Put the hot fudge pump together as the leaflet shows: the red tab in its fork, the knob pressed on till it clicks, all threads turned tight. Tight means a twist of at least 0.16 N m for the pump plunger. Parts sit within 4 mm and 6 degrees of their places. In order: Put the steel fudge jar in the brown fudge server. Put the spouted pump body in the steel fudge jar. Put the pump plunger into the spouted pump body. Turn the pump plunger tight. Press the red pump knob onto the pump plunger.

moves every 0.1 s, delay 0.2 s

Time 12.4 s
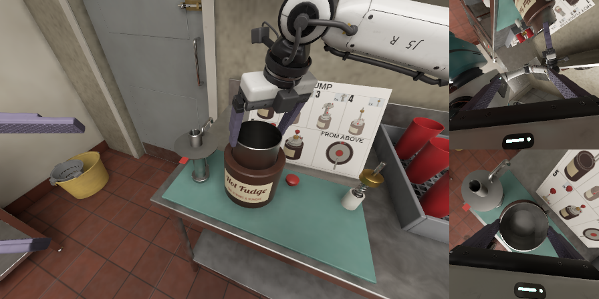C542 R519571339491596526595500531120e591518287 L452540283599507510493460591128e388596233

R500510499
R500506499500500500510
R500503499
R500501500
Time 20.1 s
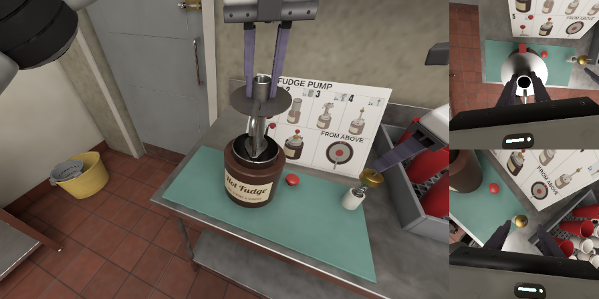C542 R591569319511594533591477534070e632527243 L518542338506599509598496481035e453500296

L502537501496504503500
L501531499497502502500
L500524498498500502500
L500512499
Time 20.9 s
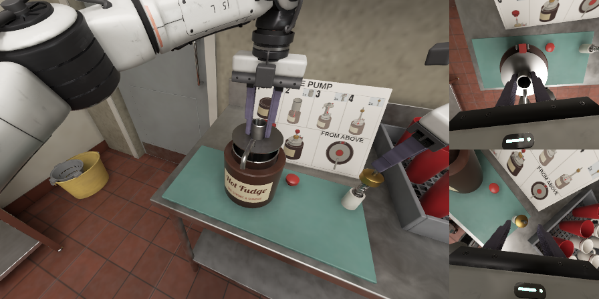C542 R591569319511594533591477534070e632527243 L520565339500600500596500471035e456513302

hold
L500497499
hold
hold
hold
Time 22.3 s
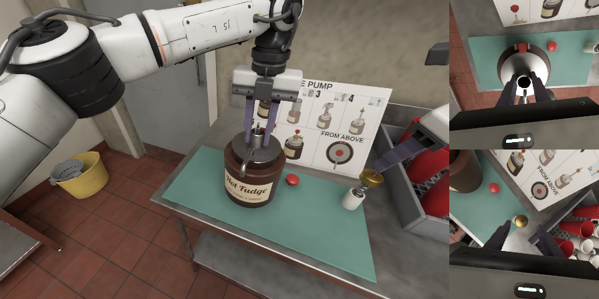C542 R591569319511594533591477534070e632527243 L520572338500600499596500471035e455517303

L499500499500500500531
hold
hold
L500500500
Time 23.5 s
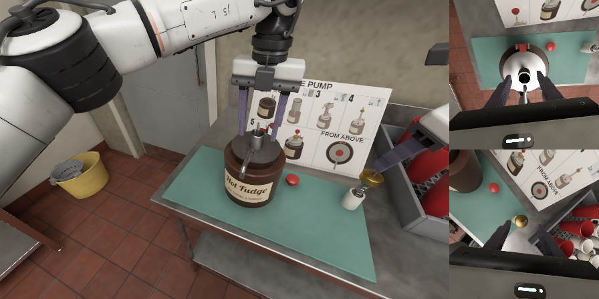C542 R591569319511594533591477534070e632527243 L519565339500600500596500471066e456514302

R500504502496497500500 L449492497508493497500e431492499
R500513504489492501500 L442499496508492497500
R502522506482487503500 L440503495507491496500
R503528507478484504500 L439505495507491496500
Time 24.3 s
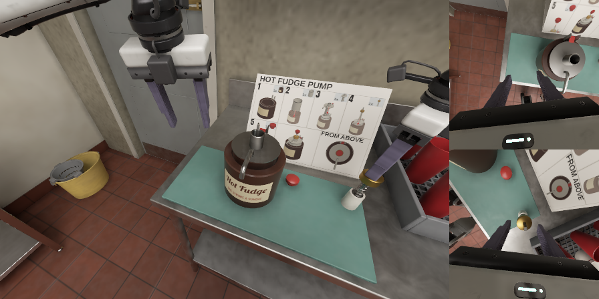C542 R592581322501600503581497558070e627528255 L476557335507597524600494493066e403511293

R500515501501500500469 L452504496505494496500e459516464
R500507501 L465504497504496497500
R500502500 L479502499502497499500
L492501500
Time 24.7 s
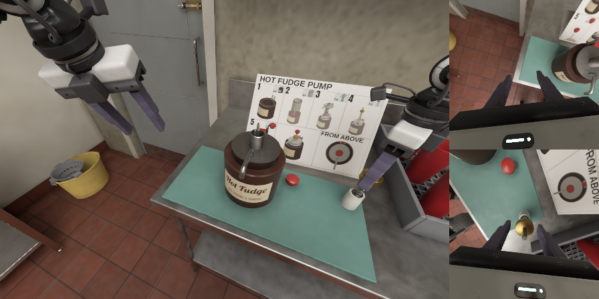C542 R592590322500600500580500561070e627531256 L452559333511593535599487503066e381519277

hold
hold
hold
hold
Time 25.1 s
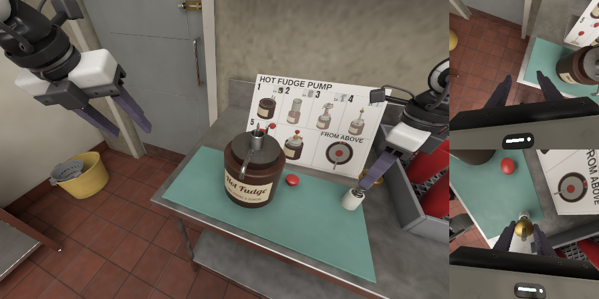C542 R592591322500600500580500561046e627531256 L446560333511592537599486505066e377521273

hold
R500488500
R500474500
R499461500500499500500
R497455501500496499500
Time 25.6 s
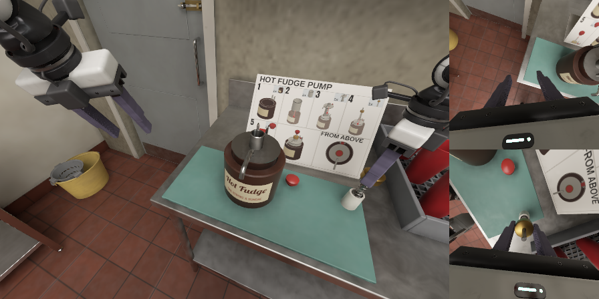C542 R592587322500600500580500560046e627531256 L446560333511592537599486505066e377521273

R486457504500484499500
R473464506500472500500e485481517
R466468508500464500500e480474519
R463469508500460500500e477471518
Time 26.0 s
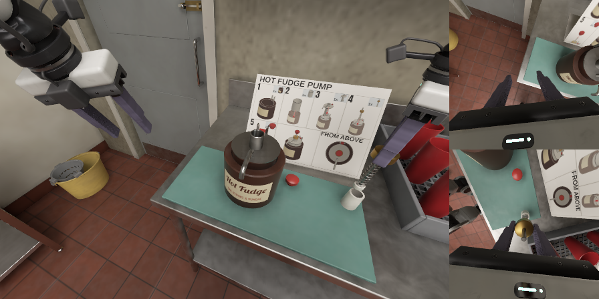C542 R588569323500600500568500574046e624524260 L446560333511592537599486505066e377521273

R462469509500459500500e475469516
R463469509500459500500e472469515
R463469509500460500500e470470513
R462470508501459500500e468472511
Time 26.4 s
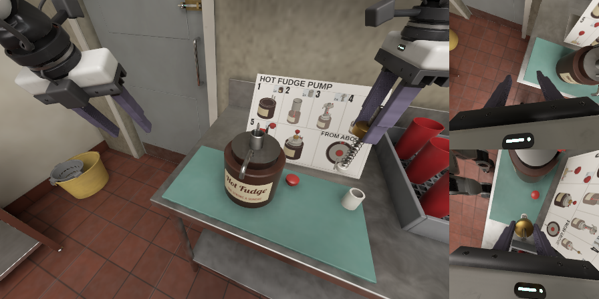C542 R572555327500600500513500599046e614512268 L446559333511592537599486505066e377521273

R462471508501459500500e467476511
R463473509500459500500e463477511
R462475509500459500500e461479510
R461479509501459500500e461484509
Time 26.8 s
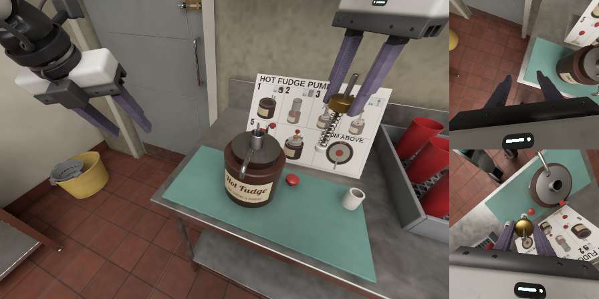C542 R555542331500600500452500588046e600499273 L446559333511592537599486505066e377521273

R460483509501459500500e461491511
R460487510500459500500e459497513
R460494510500460500500
R461500509500462500500
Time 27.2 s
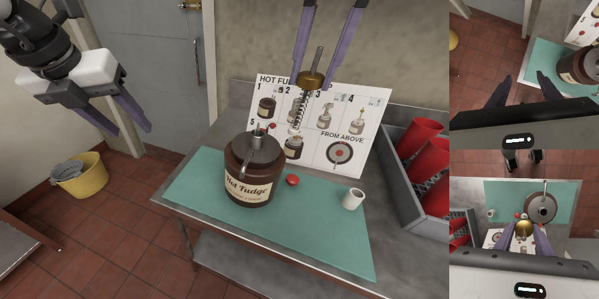C542 R537533335500600500409500542046e582492278 L446559333511592537599486505066e377521273

R468503507501469500500
R477505505501478500500
R488503503500489501500
R497501501500497501500
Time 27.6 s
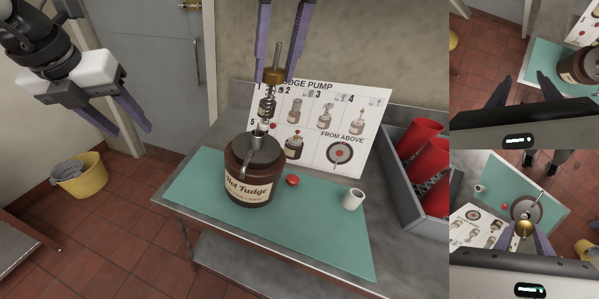C542 R522533338501600500400501491046e565494283 L446560333511592537599486505066e377521273

R500500500
hold
R500500500
R500504500499500499500
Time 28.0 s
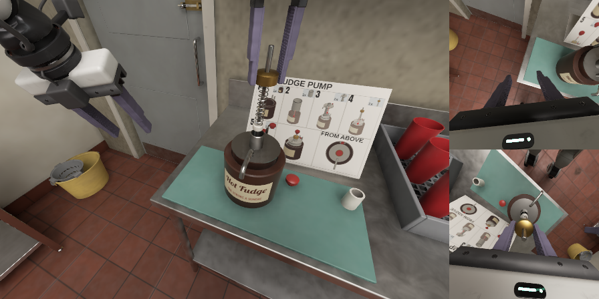C542 R520534339500600500401500485046e562495284 L446559333511592537599486505066e377521273

R500509499
R500514499499500499500
R501518500
R501525500
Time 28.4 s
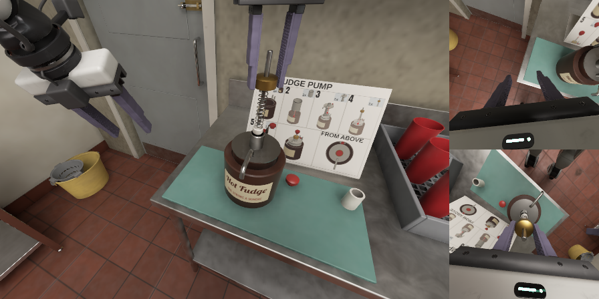C542 R520537338501600499401501484046e563496285 L446559333511592537599486505066e377521273

R500530500500500501500
R500534500
R500536500501500501500e516511503
R500534500
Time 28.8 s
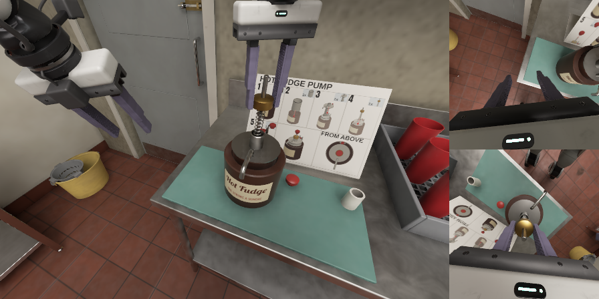C542 R520548338501600499401501484046e568500286 L446559333511592537599486505066e377521273

R500528500
R500522500
R500516500500504500500
R500509500500525500500
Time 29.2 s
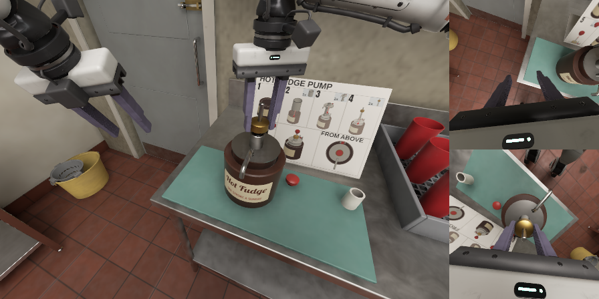C542 R520563338500600500401500484046e574505288 L446559333511592537599486505066e377521273

R500502500500547500500
R500501500500556500500e499491496
R500501500500558500500
R500501500500558500500
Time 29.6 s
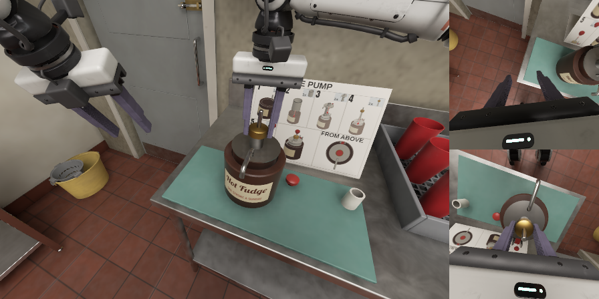C542 R520566338500600500406500533046e575506288 L446559333511592537599486505066e377521273

R500501500500558500500e498491495
R500501500500558500500
R500501500500558500500
R500501500500558500500e496490494
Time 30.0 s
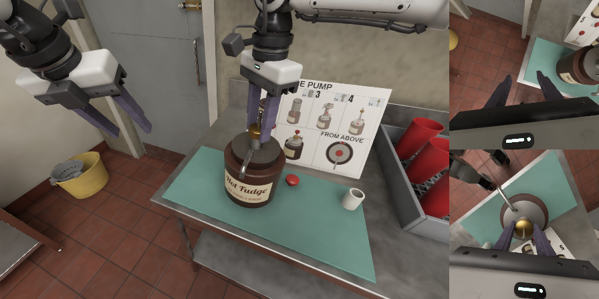C542 R520566339500600500477500597046e573501286 L446560333511592537599486505066e377521273

R500501500500558500500
R500501499500558500500
R500501499500558500500
R500501499500558500500e493488494
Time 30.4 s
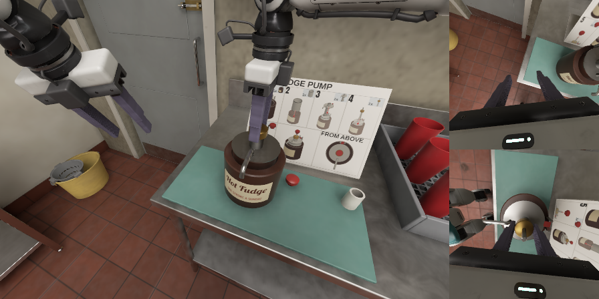C542 R520566339500600500553500585046e571497284 L446559333511592537599486505066e377521273

R500501499500558500500
R500501499500558500500
R500501500500558500500
R500501500500558500500
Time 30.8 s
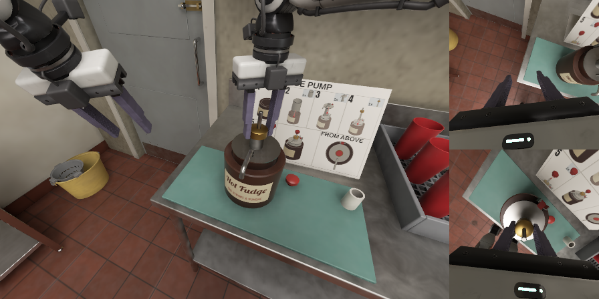C542 R520566339500600500600500500046e568492281 L446560333511592537599486505066e377521273

R500501500500558500500e496497498
R500501500500558500500e500500500
R500501500500558500500e502502501
R500501500500558500500e502502501
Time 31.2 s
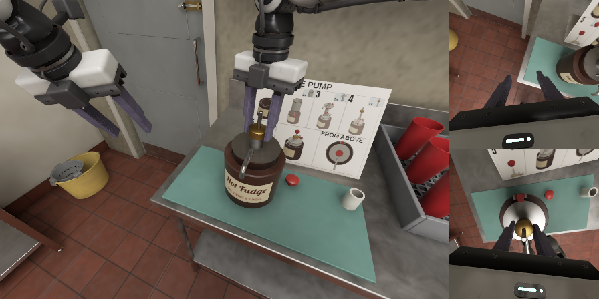C542 R520566339500600500571500429046e566490280 L446560333511592537599486505066e377521273

R500501500500554501500e501500500
R500501500500533501500
R500501500500511500500
hold
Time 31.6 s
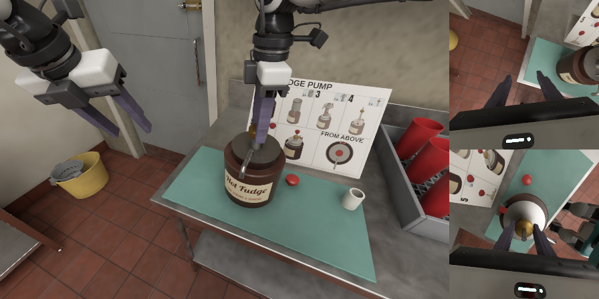C542 R520566338500600500497500400046e566490280 L446559333511592537599486505066e377521273

hold
R500501500500500500510
hold
hold
hold
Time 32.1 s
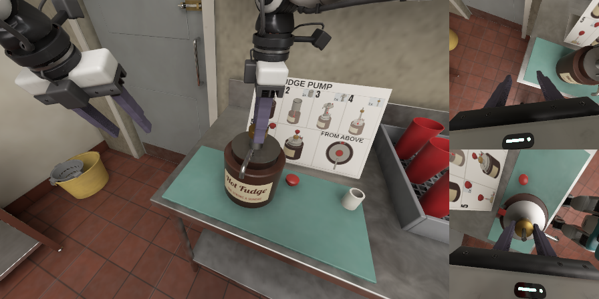C542 R520566338500600500492500400046e566490280 L446559333511592537599486505066e377521273

R500500500500495500500
R500500500500475500500
R500500500500453500500
R500500500500444500500 L500500500
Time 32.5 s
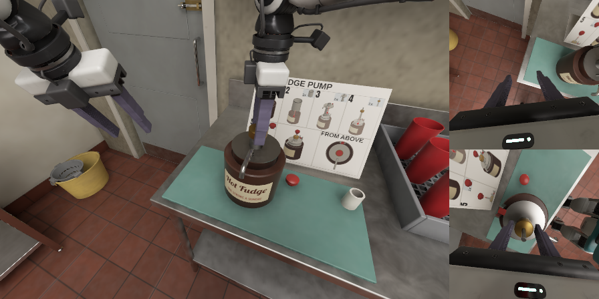C542 R520567338500600500510500400056e567491281 L446559333511592537599486505066e377521273

R500499501500442500500
R500499500501442500500
R500500500501442500500
R500501500500442500500
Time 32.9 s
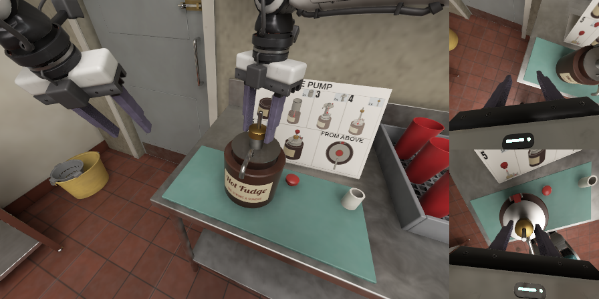C542 R520566338500600500583500444056e571496283 L446559333511592537599486505066e377521273

R500500500500442500500
R500500500500442500500e503507504
R500500500500442500500
R500500500500442500500
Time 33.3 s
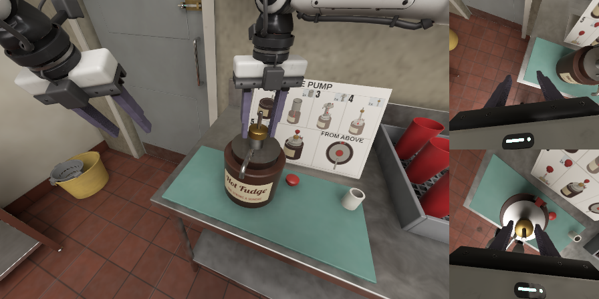C542 R520566338500600500598500519056e573500285 L446559333511592537599486505066e377521273

R500501500500442500500
R500501500500442500500
R500500500500442500500
R500500500500442500500e501505502
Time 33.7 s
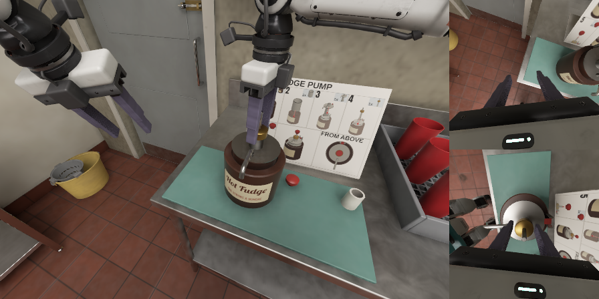C542 R520567338500600500546500589056e575504287 L446560333511592537599486505066e377521273

R500500500500442500500
R500500500500442500500
R500500500500442500500
R500500500500442500500
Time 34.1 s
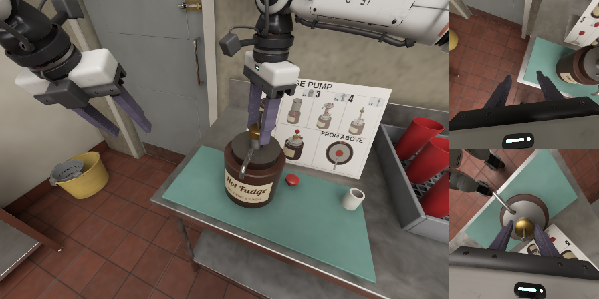C542 R520567338500600500459500591056e575507289 L446560333511592537599486505066e377521273

R500500500501442500500
R500501500501442500500e500503502
R500500500500447499483
R500499500500467499500
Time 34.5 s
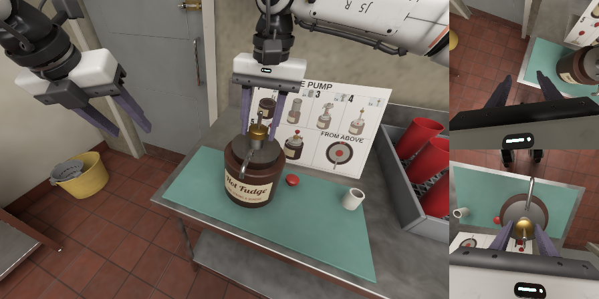C542 R520567338500600500403499525056e576511290 L446559333511592537599486505066e377521273

hold
hold
R500501500500500500500
hold
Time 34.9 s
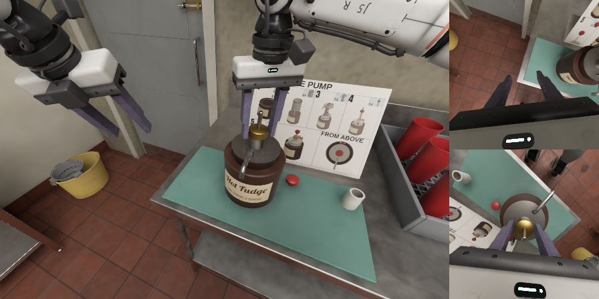C542 R520567338500600500401500485047e576511290 L446559333511592537599486505066e377521273

R500501500500504500500
R500501500500525500492
R500501500500547500500
R500501500500556500500
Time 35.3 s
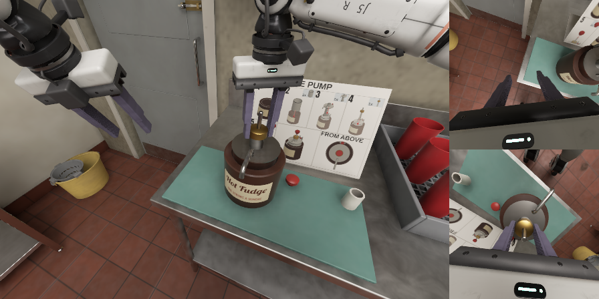C542 R520567338500600500400500492047e576511290 L446559333511592537599486505066e377521273

R500501500500558501500
R500501500500558501500e500492497
R500501500500558500500
R500501500500558500500
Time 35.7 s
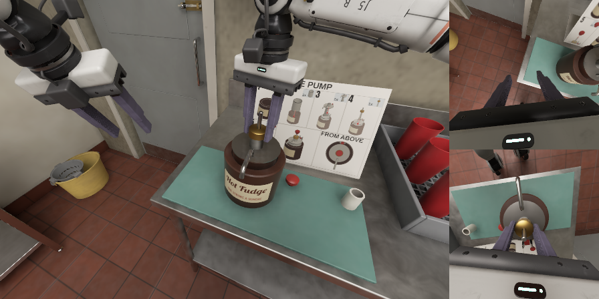C542 R520567338500600500429500570047e576510290 L446559333511592537599486505066e377521273

R500501500500558500500
R500501500500558500500
R500501500500558500500e498490495
R500501500500558500500
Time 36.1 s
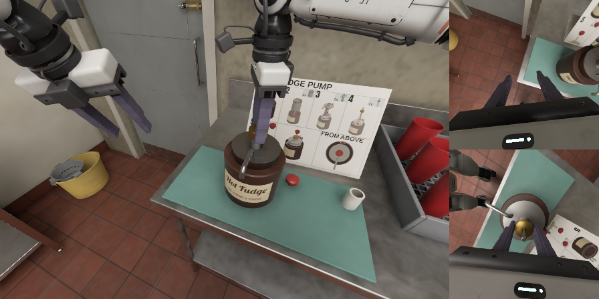C542 R520567338500600500511500599047e575506288 L446559333511592537599486505066e377521273

R500501500500558500500
R500501500500559500500
R500501500500559500500
R500501500500558500500e496489495
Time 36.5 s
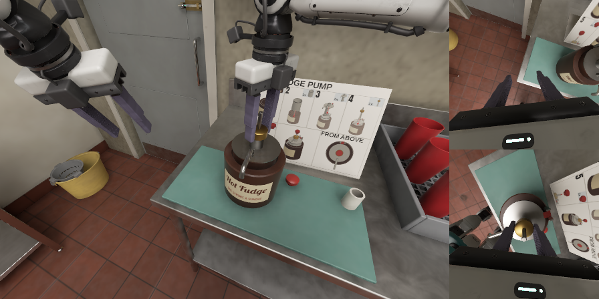C542 R520567338500600500584500554047e574502287 L446559333511592537599486505066e377521273

R500501500500558500500
R500501500500558500500
R500501500500558500500
R500501500500558500500
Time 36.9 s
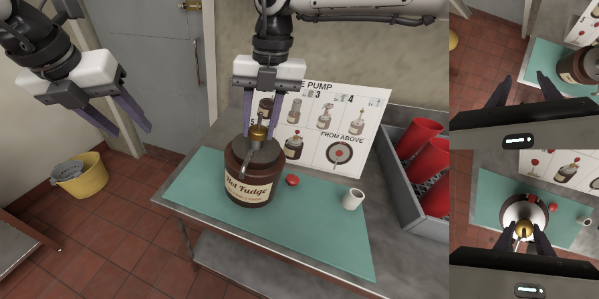C542 R520567339500600500594500467047e572498285 L446560333511592537599486505066e377521273

R500501500500558500500e492488493
R500501500500558500500
R500501500500554500500
R500501500500533500500
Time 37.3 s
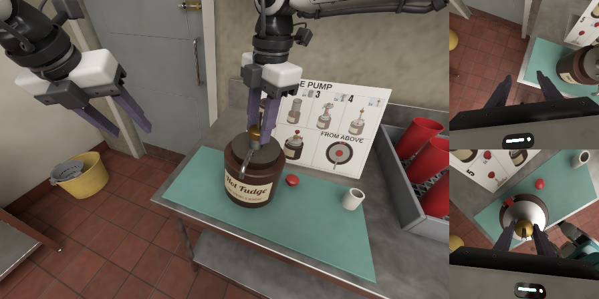C542 R520567338500600500533500406047e569494282 L446560333511592537599486505066e377521273

hold
hold
R500500500500500500500
hold
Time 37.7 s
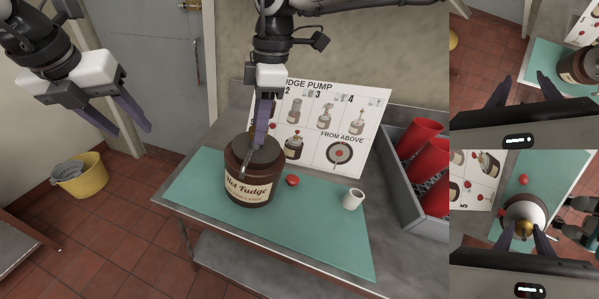C542 R520567338500600500493500400047e567491281 L446560333511592537599486505066e377521273

R500500500500500500510
hold
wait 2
R500500500500495500500
R500500500500475500500
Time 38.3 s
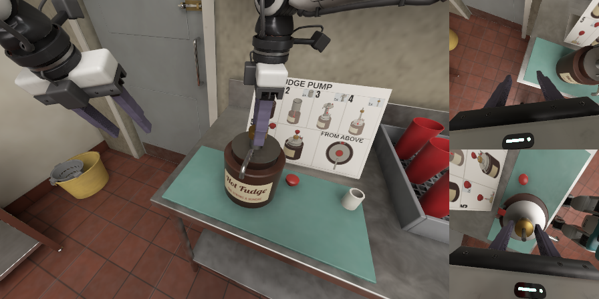C542 R520567338500600500492500400057e567491281 L446560333511592537599486505066e377521273

R500500500500453500500
R500500500500444500500
R500501500500442500500
R500501500501442500500
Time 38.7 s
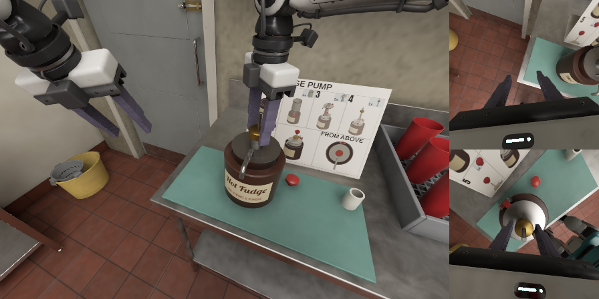C542 R520567338500600500541500409057e569493282 L446560333511592537599486505066e377521273

R500500500501442500500e504507504
R500499500500442500500
R500500500500442500500
R500501501500442500500
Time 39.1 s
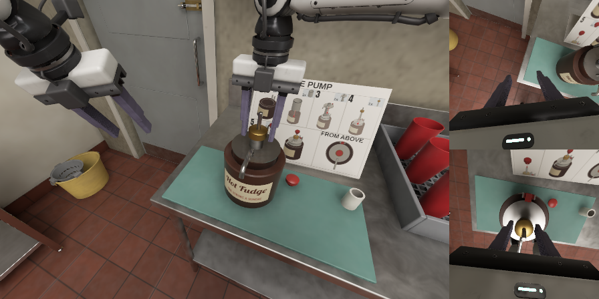C542 R520567338500600500597500475057e572497284 L446559333511592537599486505066e377521273

R500500500500442500500
R500500500500442500500
R500500500500442500500e502506503
R500500500500442500500
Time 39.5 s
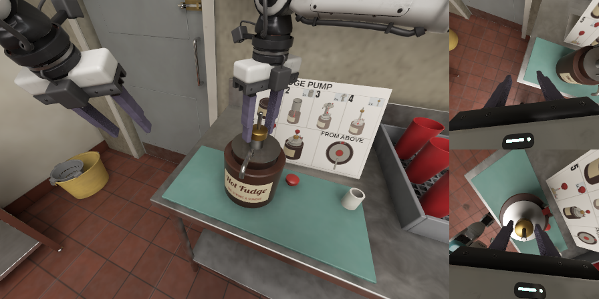C542 R520567338500600500580500560057e574502287 L446559333511592537599486505066e377521273

R500500500500442500500
R500501500500442500500
R500501500500442500500
R500500500500442500500
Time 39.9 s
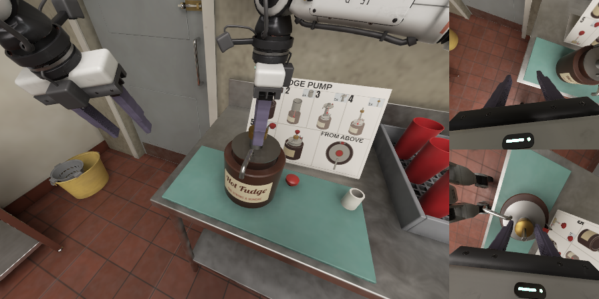C542 R520567339500600500503500600057e575506288 L446560333511592537599486505066e377521273

R500500500500442500500e500505502
R500500500500442500500
R499500500500442500500
R500500500500442500500
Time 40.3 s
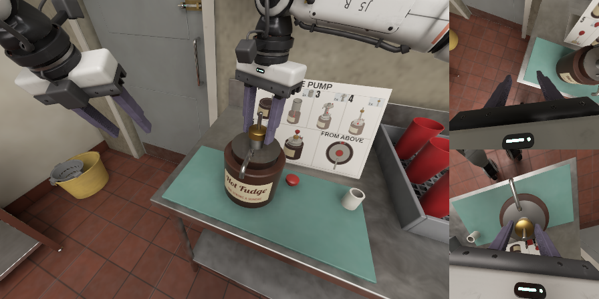C542 R520567338500600500423500564057e576509289 L446559333511592537599486505066e377521273

R500500500500446500483
R500500500500467500500
hold
hold
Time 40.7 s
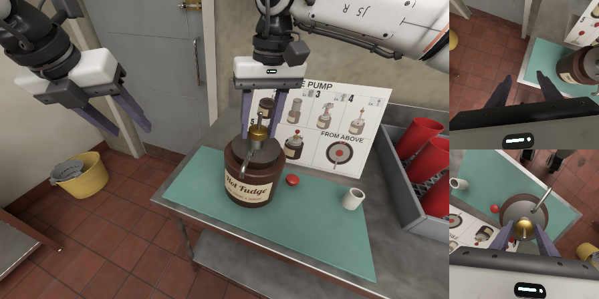C542 R520567338499600500401499486057e576513291 L446559333511592537599486505066e377521273

hold
hold
R500500500501504500500
R500500500500525500493
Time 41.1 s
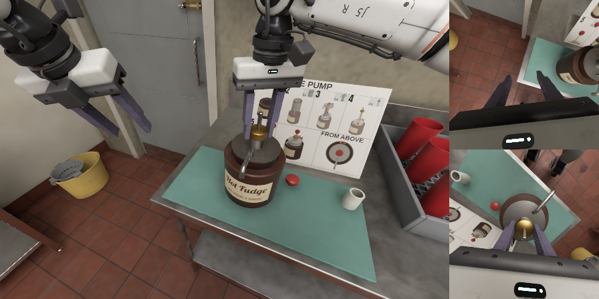C542 R520567338500600500401499485046e576513291 L446559333511592537599486505066e377521273

R500500500500547500500e499491497
R500500500500556500500
R500500500500558500500
R500500500500558500500
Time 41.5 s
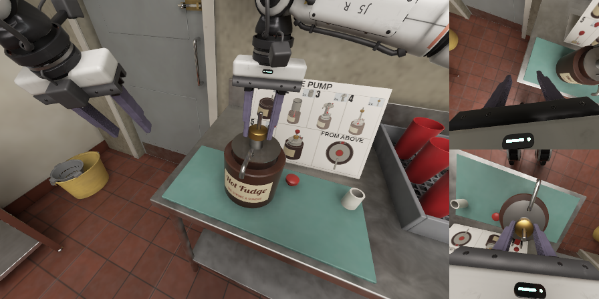C542 R520567339500600500406500533046e576511290 L446559333511592537599486505066e377521273

R500500500500558500500
R500500500500558500500
R500500500500558500500e498491497
R500500500500558500500
